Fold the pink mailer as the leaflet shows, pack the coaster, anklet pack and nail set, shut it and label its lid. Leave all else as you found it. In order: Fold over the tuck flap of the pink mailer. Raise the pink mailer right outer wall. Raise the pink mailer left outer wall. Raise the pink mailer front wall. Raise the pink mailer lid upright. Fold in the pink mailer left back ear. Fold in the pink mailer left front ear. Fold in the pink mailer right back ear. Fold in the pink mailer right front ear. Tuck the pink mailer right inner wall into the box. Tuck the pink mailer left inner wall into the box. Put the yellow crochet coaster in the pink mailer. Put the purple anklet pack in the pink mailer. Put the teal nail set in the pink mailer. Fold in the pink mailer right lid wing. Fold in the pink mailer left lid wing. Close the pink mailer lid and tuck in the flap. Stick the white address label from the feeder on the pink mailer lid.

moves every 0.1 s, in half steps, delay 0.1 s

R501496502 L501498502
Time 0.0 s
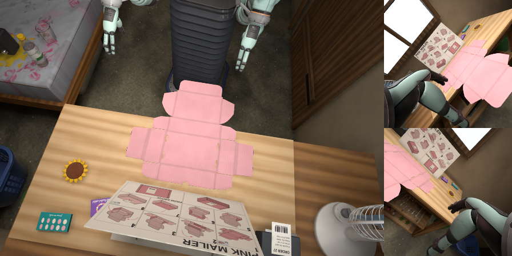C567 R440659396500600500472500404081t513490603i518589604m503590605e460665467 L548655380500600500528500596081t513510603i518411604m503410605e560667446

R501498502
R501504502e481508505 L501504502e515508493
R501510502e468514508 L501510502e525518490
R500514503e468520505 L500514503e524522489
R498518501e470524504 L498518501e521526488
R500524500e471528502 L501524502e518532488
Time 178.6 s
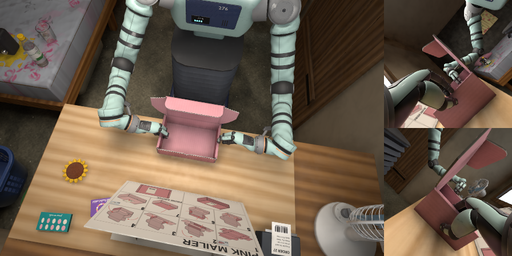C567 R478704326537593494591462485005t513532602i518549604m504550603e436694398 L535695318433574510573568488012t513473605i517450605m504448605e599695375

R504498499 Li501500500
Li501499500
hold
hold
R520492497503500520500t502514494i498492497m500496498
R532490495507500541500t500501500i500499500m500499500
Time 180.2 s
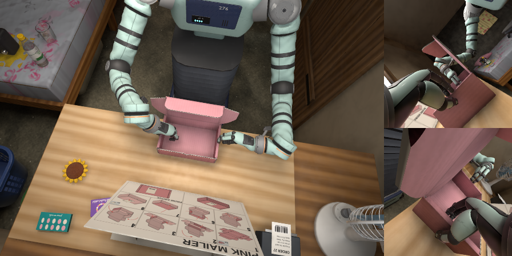C567 R483704326490599502598511484031t513516604i518560605m503560605e435685386 L535695318433574510573568488013t513473605i518448606m504447606e599695375

R497500500501500507500i499496500m500495500 Lm500511497
R496500501t500501500i500496500m500496500
R496498501500500500500i500496500m500496500
R494498499498500488500i500496500m500495500 Lm501512497
R492498499498500478500i500496500 Li499500501
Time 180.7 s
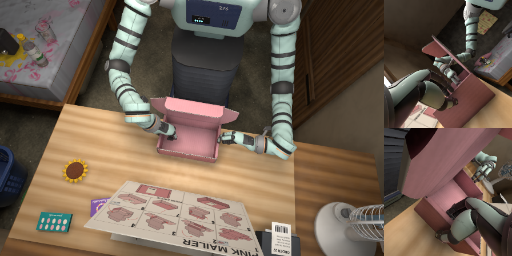C567 R482704326490599501598510484024t513516604i518553605m503553605e435685387 L535695318433574510573568488013t513473605i518449605m503447605e599695375

R490496500496500473500i500495500m500495500
R491496502495500468500i500495500m500495500
R491498502495500468500i500495500m500495500e510526525
R490500500495500468500i500495500m500495500
R490500500495500471500i500495500m500495500 Lm500513497
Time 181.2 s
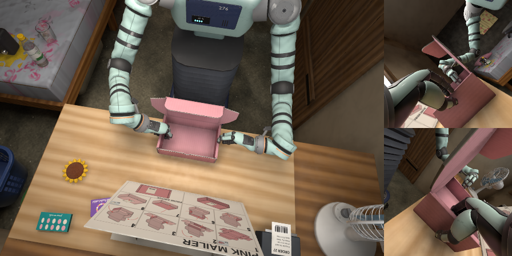C567 R480704326516599498598484485018t513517604i518547605m503546605e435690393 L535695318433574510573568488013t513473605i517449606m504447605e599695375

R491502502497500474500t500503500i500497500m500499500
R493500501497500477500t500512498i499494497m500498498
R492500499496500482500t502523494i499487493m501494496 Li500500499m501513496
R494500499497500490500t503532487i498480488m501489493 Lm501514496
Rt503528487i498479488m501489494
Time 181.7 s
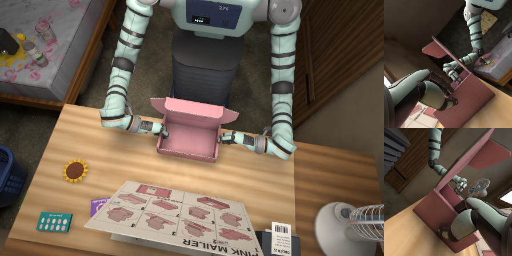C567 R479704326537593494592463486005t514527603i519544605m504544605e437694398 L535695318433573510573568488013t513473605i517448605m504447606e599695375

Rt503528487i496477488m501487494
R497498500501500502500
R500496500503500510500i498477487m501487493
R500496500503500520500 Lm501515495
R499496498503500513500
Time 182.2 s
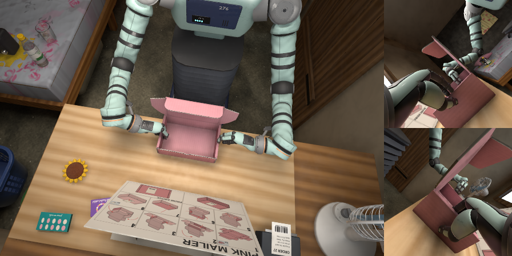C567 R480704326531595495594468485004t513527603i518543605m502543605e436693397 L535695318433573510573568488013t513473605i517448605m504447606e599695375

R496496498501500504500
hold
Lm500515495
R497498500500500503500t502522492i499483491m502491495 Lm500516495
R499500498503500513500t501508498i500494498m501497499
R503500498506500526500t500499500i500501500m499500500e499486480
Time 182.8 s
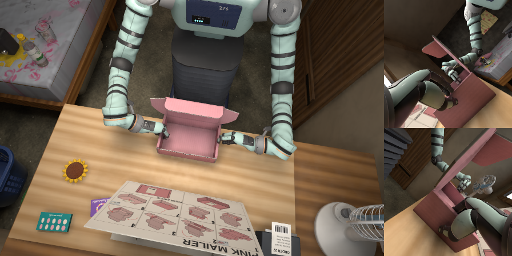C567 R480704326526597496595474485004t513527603i517543605m504543605e435691395 L535695318433573510573568488013t513473605i517448605m505447606e599695375

R504502499506502533500i500501500m498501500
R506502498505502532500t500498500i500502500m499502500 Lm499516495
R504498499503500523500t500498500i500502500m500502500 Lm499516494
R503490500502500512500t500495500i500507500m500507500 L495516504501502494500
R502476499t500489500i500514500m500512499 L496506501m501516494
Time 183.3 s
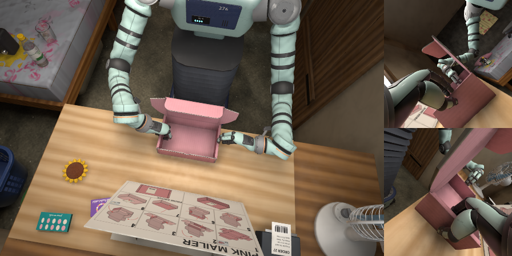C567 R480704326502600500599498484009t513524603i518545605m502546606e434688391 L535695318433574510573568488013t513473605i517448605m503447605e599695375

R499462498500498497500t500491501i500514500m501513500 L497492500502500493500m501516494
R500446500499498493500t500496501m501510500 L500474497503498490500
R497436502498500491500t500501501 L505452493500494484500m500509496
R475440507497500487500t500503500e480482501 L515434483499486470500m500494503
R447450514498502481500e472492517 L522426473499480457500m500487505
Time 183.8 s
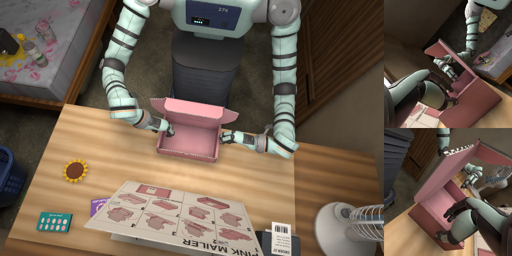C567 R480693326505600499599495484032t513515604i518560605m503560605e430682387 L535689317438578509577563490005t513473605i517448605m503463600e602693373

R418462516494508474500e460504540 L521424468499478450500m500487505
R400472516489516467500e461516557 L515422465499476447500
R416484510487530467500e484538564 L494416467501470453500m500496501
R445494505485544468500e514556563 L470410472503464459500
R466500502485550471500e536566561 L445414482506462469500
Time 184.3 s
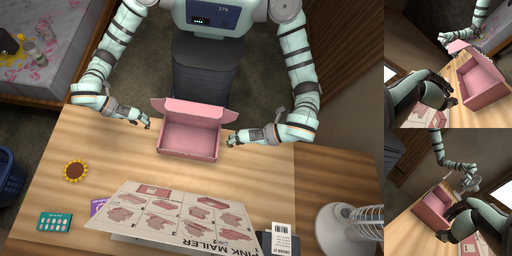C567 R459683328531594486589466470031t513517604i518561605m503560605e422689403 L538667306481598499597519513012t513473605i517448605m503449605e609663353

R476502502483552472500 L423420490508460478500
R478502502483552472500 L404434492508456481500e415418455
R479500499484550474500 L394450492509454480500e400422464
R483502501487542480500 L390470493509452480500e389426476
R488502502490530487500 L394486492508454481500
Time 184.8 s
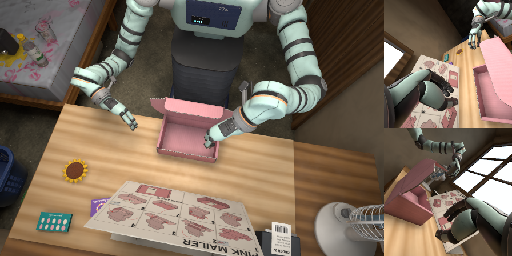C567 R453683327540581458558442443031t513517604i518561605m503560605e435702415 L518650303502600505587496548012t513473605i517448605m503448605e592643343

R496500501495516494500 L414494494506462485500
L439498497504472489500
L468500502501486494500
R504496502500500500500
hold
